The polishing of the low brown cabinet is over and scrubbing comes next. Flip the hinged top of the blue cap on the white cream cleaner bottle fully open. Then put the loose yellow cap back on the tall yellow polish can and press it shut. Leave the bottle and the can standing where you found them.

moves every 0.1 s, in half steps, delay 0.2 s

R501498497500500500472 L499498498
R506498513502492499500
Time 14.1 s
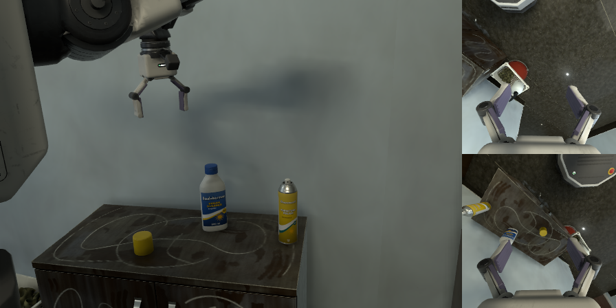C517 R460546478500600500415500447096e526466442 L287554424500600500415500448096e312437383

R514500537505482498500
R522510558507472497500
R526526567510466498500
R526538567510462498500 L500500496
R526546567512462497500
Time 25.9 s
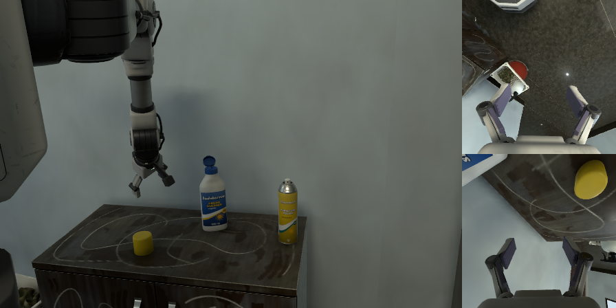C517 R435612532485582555429530436085e449492478 L287554424500600500415500448096e312437383

R492576423485524524500
R490564432486522524500
R492548447488518518500
R494526468494510511500
hold
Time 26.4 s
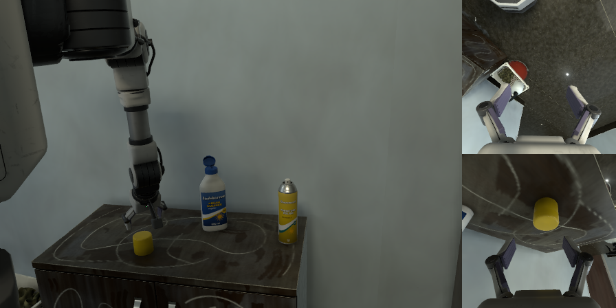C517 R433632514479584549413506452085e444507477 L287554424500600500415500448096e312437383

hold
hold
R500498500
hold
R499508503
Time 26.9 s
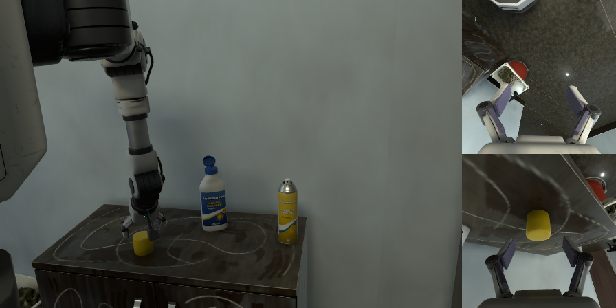C517 R432635510476585548410500456085e443511476 L287554424500600500415500448096e312437383

R496524511500498500500
R492536517
R491538519
R490536517
R490532517500500500500
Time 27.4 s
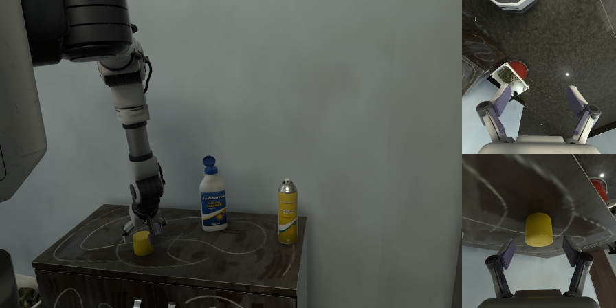C517 R431641513476585547411500455085e442516475 L287554424500600500415500448096e312437383

R492524512
R496510506
hold
R499496498
hold
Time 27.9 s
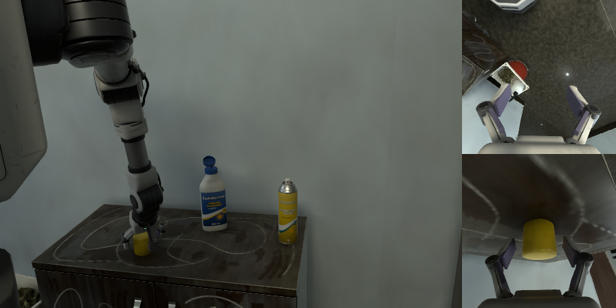C517 R429647517476585547411500455085e440525472 L287554424500600500415500448096e312437383

hold
hold
R500498500
hold
R500498500
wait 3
R499498498500500500464
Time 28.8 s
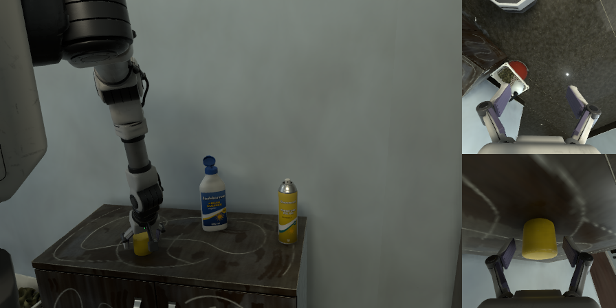C517 R429647517476585547411500455085e440525472 L287554424500600500415500448096e312437383

hold
hold
hold
hold
hold
R505480498500504500500
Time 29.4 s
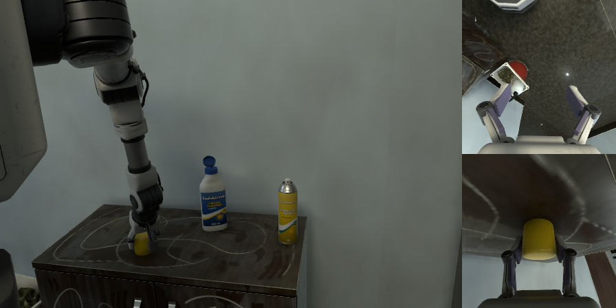C517 R429647517476585547411500455054e440525472 L287554424500600500415500448096e312437383

R513448499500512500493
R531422501500522500504
R555412502500530500500
R574414504500536500500
R584418506499538498500
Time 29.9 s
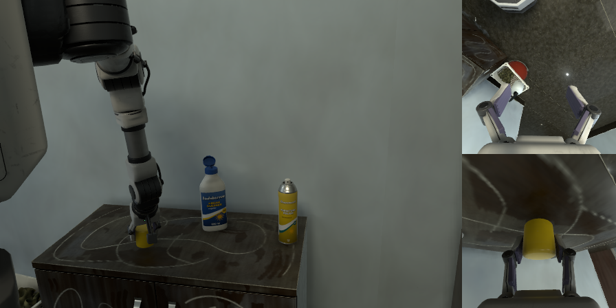C517 R432639517480585549408500462052e442516475 L287554424500600500415500448096e312437383

R588420507499540498500
R590422506499540498500
R592422505500542500500
R592422505500542500500
R594424504501542497500
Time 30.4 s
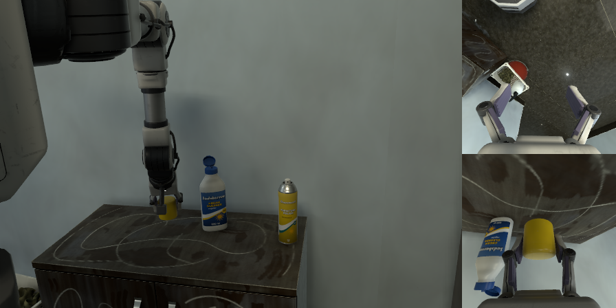C517 R452619519496585553400500493052e458495479 L287554424500600500415500448096e312437383

R596430503501542497500
R600438503499542498500
R603446504499542498500
R605456504499542498500
R607464505499542498500
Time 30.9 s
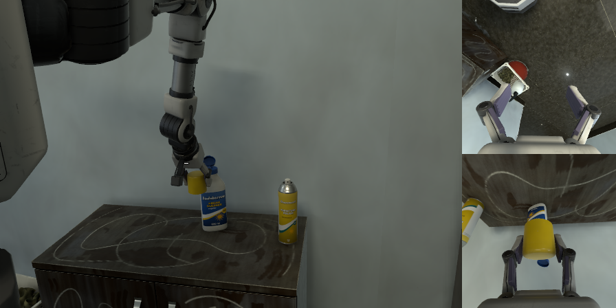C517 R473603520512585552403499524052e483480474 L287554424500600500415500448096e312437383

R612472505499542498500
R614482504501542497500
R616490505501542497500
R618496504501542497500
R621498505501540497500
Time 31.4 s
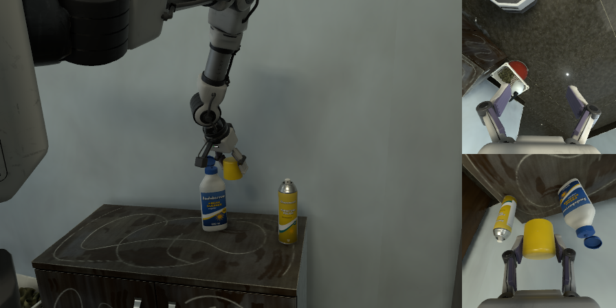C517 R502594521530585543419500558052e505479464 L287554424500600500415500448096e312437383

R620500503501540497500
R609500504502536499500
R589498502501530497500
R560496502501522497500
R530496500
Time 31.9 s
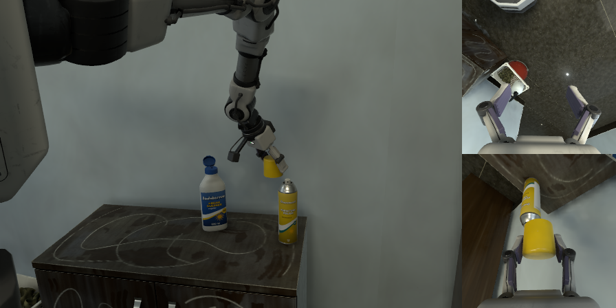C517 R530595523543585530442500582052e513484459 L287554424500600500415500448096e312437383

hold
hold
hold
hold
hold
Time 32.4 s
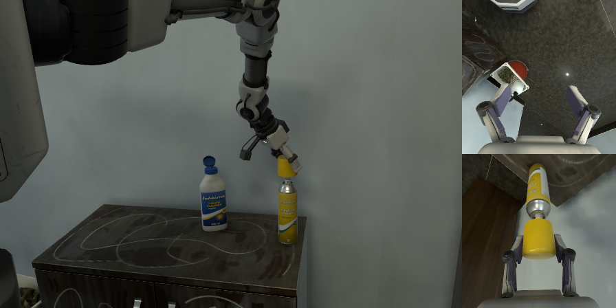C517 R538595523546585526450500587052e512486460 L287554424500600500415500448096e312437383

R500496496
hold
hold
R500496496
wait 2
R498518496500500500490
R497538497
R497548497
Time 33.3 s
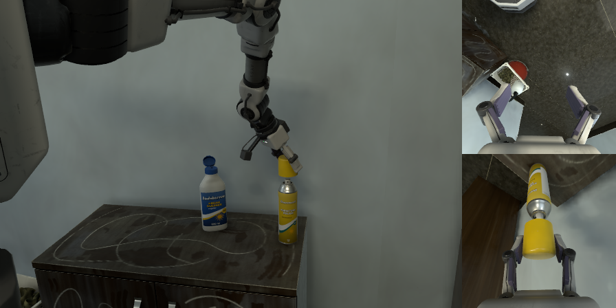C517 R538595523546585526450500587052e512486460 L287554424500600500415500448096e312437383

R497544497
R498534496
R498524496
R498520496
R498520495
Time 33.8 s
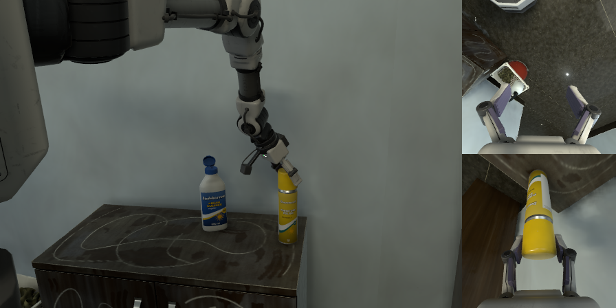C517 R538606523546585526450501587054e503493467 L287554425500600500415500448096e312437383

R499522494
R501518497
R502506495
R502494495
R502488495 L501496497
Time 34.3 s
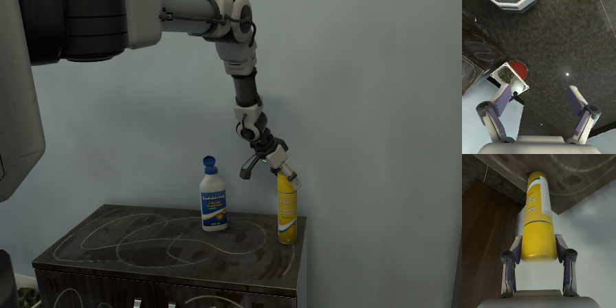C517 R537608523547584526451500587056e499496468 L286554424500600500415500448096e312437383

R500482496
R498480496
hold
hold
hold
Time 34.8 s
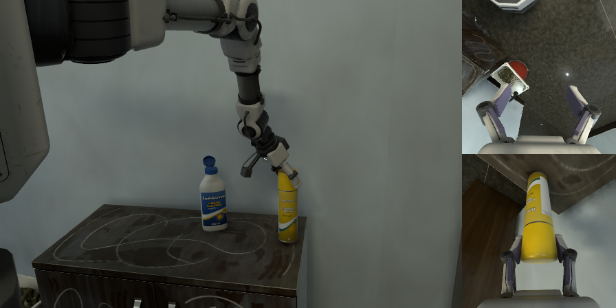C517 R538607523546585526450500587055e502494467 L287554425500600500415500448096e312437383

R498500496
R498504496
R498508496
R499506494
R498502496
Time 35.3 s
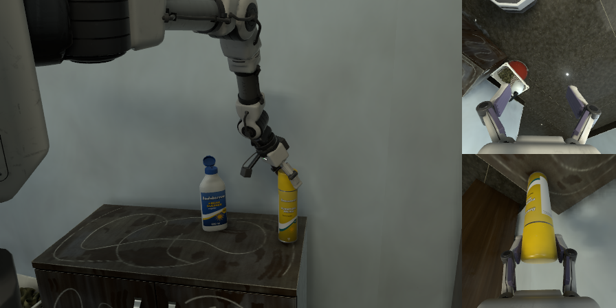C517 R538607523546585526450500587055e501494467 L287554424500600500415500448096e312437383

R498498496
hold
hold
hold
R500500496500500500529
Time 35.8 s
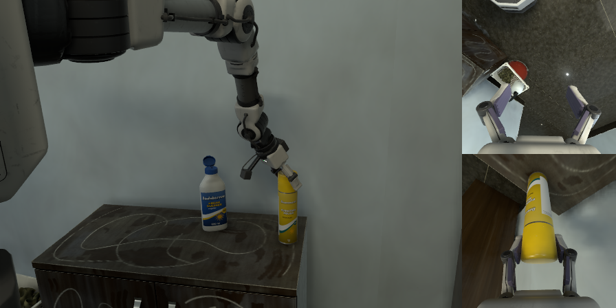C517 R538608523547585526450501587055e500496468 L287554424500600500415500448096e312437383

hold
hold
hold
R491478491
R477446482
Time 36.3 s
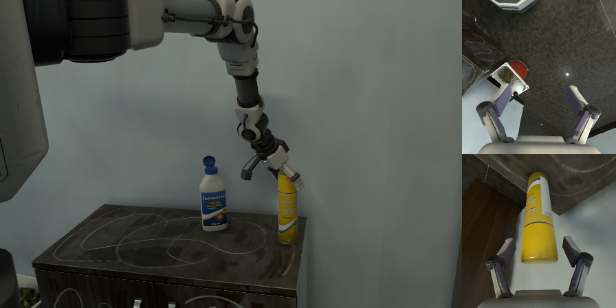C517 R538609523547585526450501587084e500496468 L287554425500600500415500448096e312437383

R464416474
R458398470
R459400472
R463412475
R474440481
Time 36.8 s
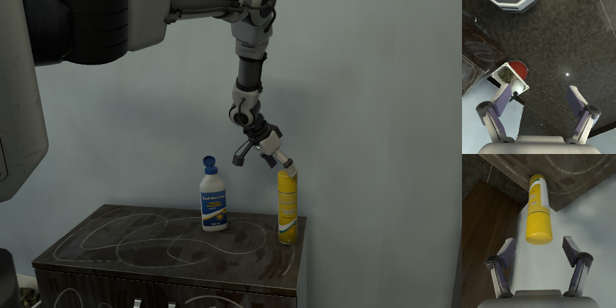C517 R533597520546585526450500587084e514485459 L287554424500600500415500448096e312437383

R489470490
hold
hold
hold
hold
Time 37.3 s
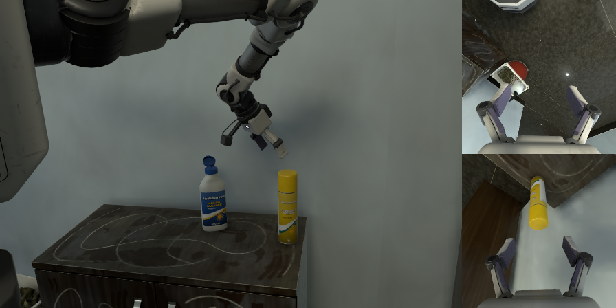C517 R526582517546585526450500587084e527487447 L287554424500600500415500448096e312437383

hold
hold
R501496493
hold
hold
hold
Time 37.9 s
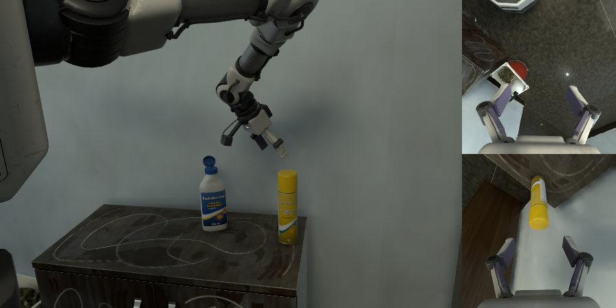C517 R526582517547585526450501587084e527487446 L287554424500600500415500448096e312437383

hold
hold
hold
hold
hold
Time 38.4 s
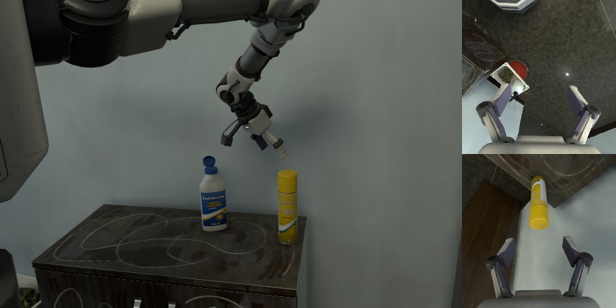C517 R526583516546585526450501587084e528487446 L287554424500600500415500448096e312437383

hold
hold
hold
hold
hold
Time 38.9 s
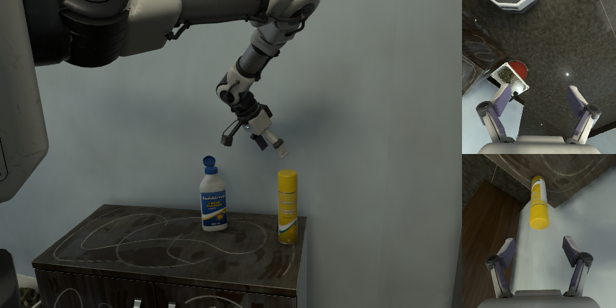C517 R526583516547585526450501587084e528487446 L287554424500600500415500448096e312437383

done
